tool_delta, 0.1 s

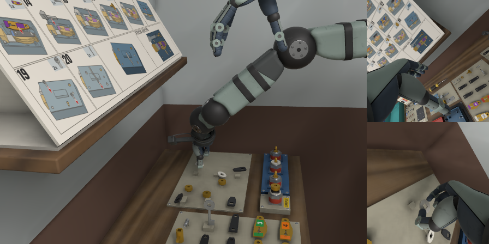R 20 484 945, 0 100 0, 0 0 100, 13, tips 14 21 91, 14 55 92, 5 36 57, -8 34 51. L 98 87 557, 0 100 0, 100 0 -9, 81, tips 13 10 103, 18 -89 104, 3 -89 105, -11 -90 102. Base. Camera 1320, -2 34 94, 100 6 0

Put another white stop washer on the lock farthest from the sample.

R460508480500500500497t500501499i501496498m500500500r500500500 L500501500 B500500500
